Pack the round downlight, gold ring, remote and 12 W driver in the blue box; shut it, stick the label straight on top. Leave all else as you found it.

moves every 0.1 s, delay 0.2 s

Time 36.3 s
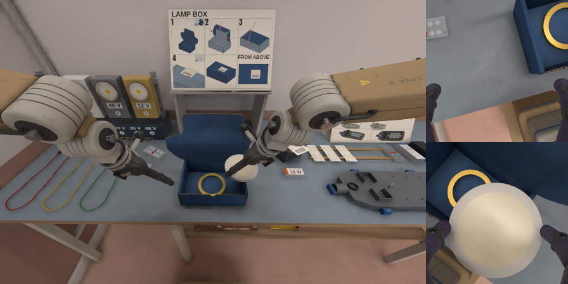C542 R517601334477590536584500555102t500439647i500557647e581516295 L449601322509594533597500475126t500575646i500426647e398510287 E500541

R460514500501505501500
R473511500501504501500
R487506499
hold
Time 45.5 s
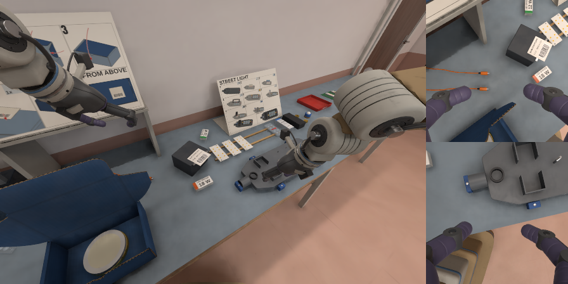C542 R548599322492594533597500524056t500463646i500536646e602513287 L439557329506586551600494498056t500537636i500464637e389492266 E500541

L480514497490472493500e507499505
L479515497491473494500e505501505
L471520495492474496500e497508507
L461527494493474497500e488515507
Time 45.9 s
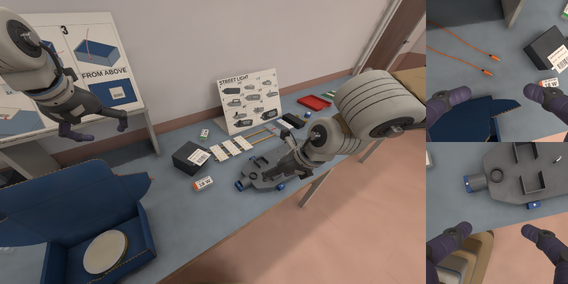C542 R548599322492594533597500525056t500463646i500536646e602513287 L429565328495593536589487545056t500537636i500464637e392492268 E500541

L454532493494474498500
L453534493495476499500
L453534493496479501500
L454533492497481501500
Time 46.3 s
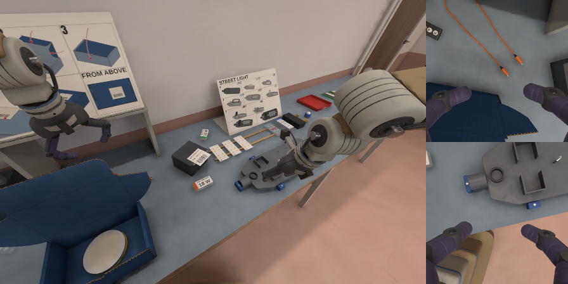C542 R548599322492594533597500525056t500463646i500536646e602513287 L414576326489596524568489573056t500537636i500464637e387497269 E500541

L453534492497482501500
L453534492497483502500
L453533492498484503500
L453533492499485503500
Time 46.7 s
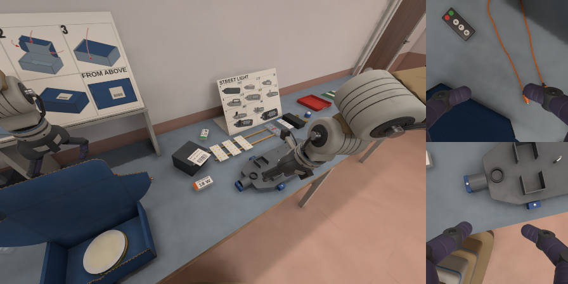C542 R548599322492594533597500525056t500463646i500536646e602513287 L393591323484598514543494590056t500537636i500464637e379507269 E500541

L453534493499486502500
L456531494499487502500e491526502
L464525494499490503500e493524502
L475517496500493502500
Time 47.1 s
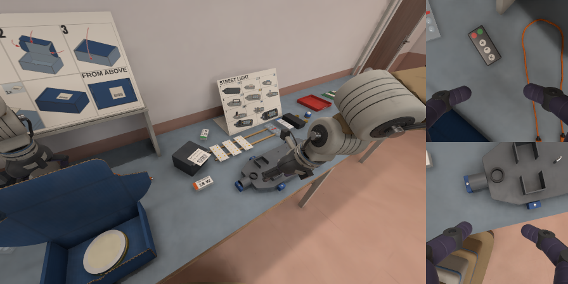C542 R548599322492594533597500525056t500463646i500536646e602513287 L373607320479598506521499598056t500537636i500464637e373518269 E500541

L487508498
L497501499501499501500
hold
hold
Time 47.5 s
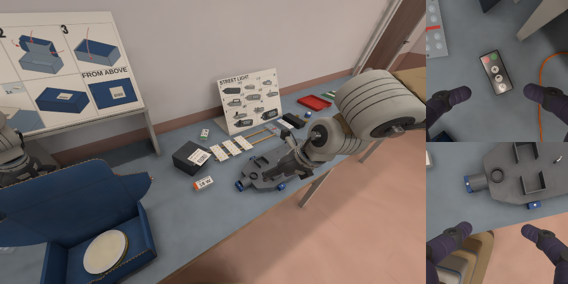C542 R548599322492594533597500525056t500463646i500536646e602513287 L361616318477597502509500600056t500537636i500464637e371525269 E500541

L501498499
hold
L502498499
hold
hold
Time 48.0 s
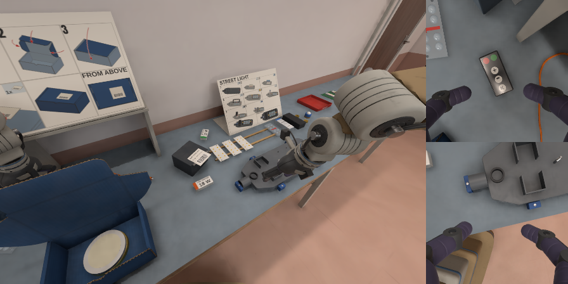C542 R548599322492594533597500524056t500463646i500536646e602513287 L361616318476597502509500600056t500537636i500464637e370525268 E500541

hold
L501508499t500500499i500500499
L501520498t500499499i500500499e500517506
L500530497t500497499i500504499e498527505
L499535497t500499499i500501499e499528505
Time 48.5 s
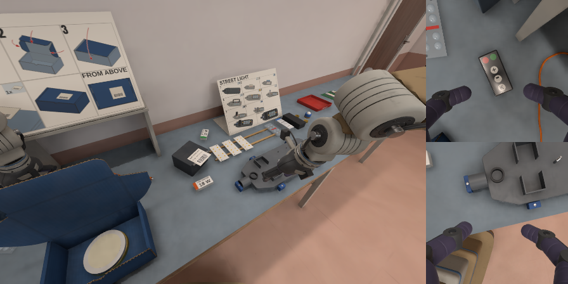C542 R548599322492594533597500525056t500463646i500536646e602513287 L361618318476597502509500600056t500537636i500464637e370528270 E500541

L498532498t500498500i500503499e500525505
L498526498t500497499i500506498e501520504
L498522498t500501499i500499499e502518505
L498517499
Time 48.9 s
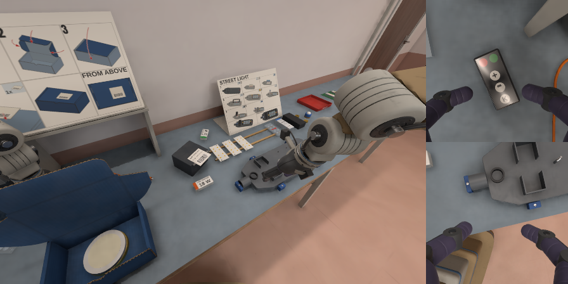C542 R548599322492594533597500525056t500463646i500536646e602513287 L360633318476597502509501600051t500535635i500467635e370539271 E500541

L499509499
hold
hold
hold
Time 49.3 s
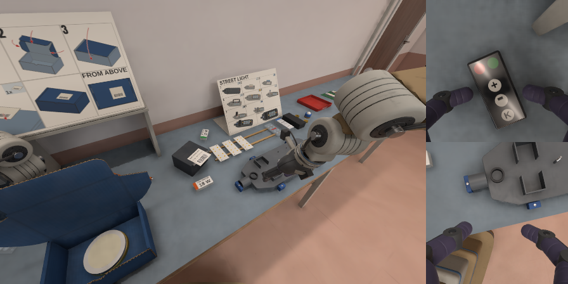C542 R548599322492594533597500525056t500463646i500536646e602513287 L359640317476597502509500600053t500536634i500466634e370542271 E500541

L501499499
L501502499
L501504499
L501504499
L501498499t500500501
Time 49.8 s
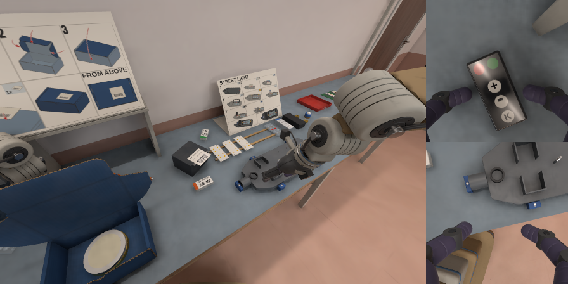C542 R548599322492594533597500525056t500463646i500536646e602513287 L359641318476597502509500600054t500536634i500466634e370542271 E500541

hold
hold
hold
hold
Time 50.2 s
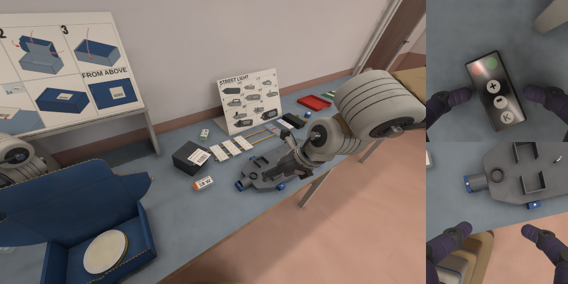C542 R548599322492594533597500525056t500463646i500536646e602513287 L359641318476597502509500600054t500535634i500465634e370543272 E500541

hold
Lt500499499i500503496
L501500498t500497498i500502500
L500502498t500496498i500505499
L500500499t500494498i500507499
Li500508498
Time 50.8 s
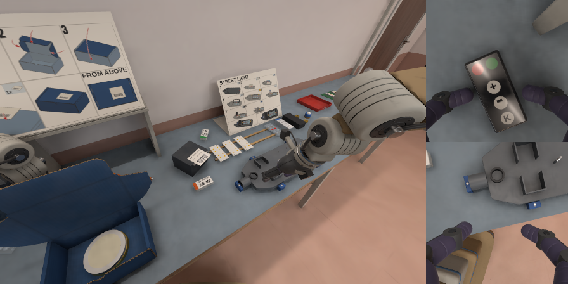C542 R548599322492594533597500525056t500463646i500536646e602513287 L359641318476597503509500600050t500534633i500467633e370543272 E500541

hold
Lt500495497i500506496
hold
Lt500492497i500508497
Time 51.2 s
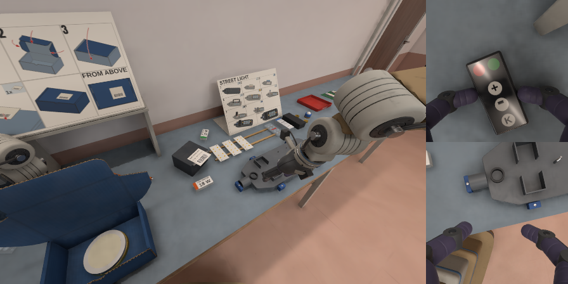C542 R548599322492594533597500524056t500463646i500536646e602513287 L359642318476597502509500600041t500530631i500473632e371543272 E500541

L501498499t500495499i500505499
L501499499
Lt500497500
L501499499
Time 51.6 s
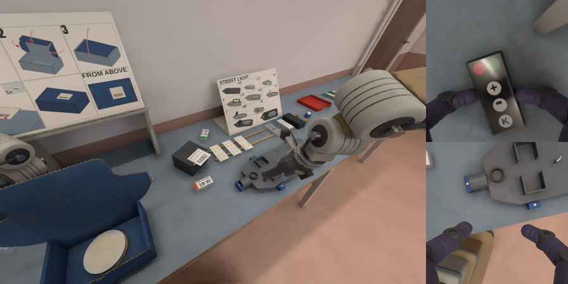C542 R548599322492594533597500525056t500463646i500536646e602513287 L359642318476597502509500600038t500527630i500472631e371543272 E500541

L501499499
hold
L501500499
hold
L501499499t500496499
Li500507498
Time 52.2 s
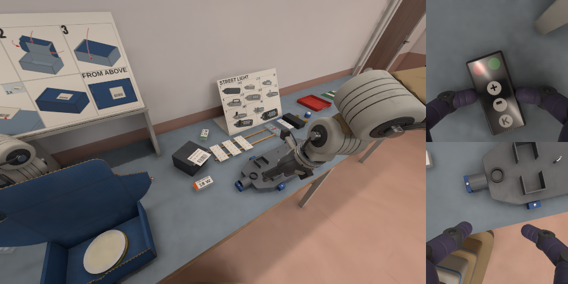C542 R548599322492594533597500524056t500463646i500536646e602513287 L359642318476597502509500600038t500528630i500473631e371543272 E500541

Lt500495498
Li500508498
Lt500494498i500509497
hold
R502499499 L501498499
R511499496500503500500 L501494499
R523499493500506500500 L501488499t500495499i500508498
R539498489500509500500 L502483498t500497499i500506499
R553498486499513500500 L503480498i500505499
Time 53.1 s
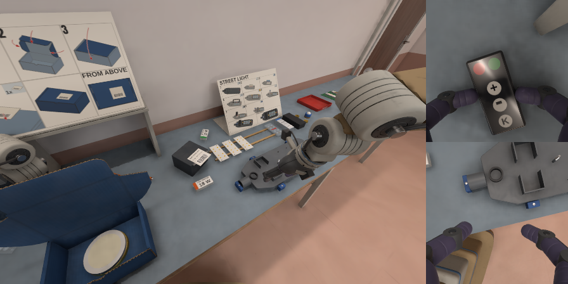C542 R551599321493594534598500522056t500463646i500536646e606513285 L359641318476597502509500600038t500527630i500473631e370542271 E500541

R561499484499515500500 L505471499
R561500484500515500500e538510464 L507461499
R561499484500516499500 L512451496500504500500i500506498
R559499485500515499500 L517445493501509500500t500496499i500507498e495473487
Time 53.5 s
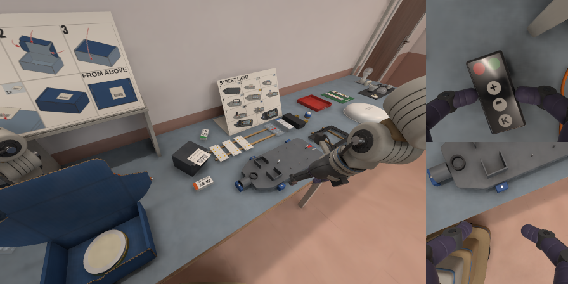C542 R574599315499594534600501503056t500463646i500536646e624517270 L360631318476597503509499600038t500527630i500472631e368537269 E500541

R550499487500513499500 L520443491502515499500t500496498i500508497e495467482
R537499490500510499500 L524444489503519499500t500495498i500509497e496467479
R521499494 L526444489503522500500e498466478
R507499497500502499500 L526446490503523501500i500509497e502465479
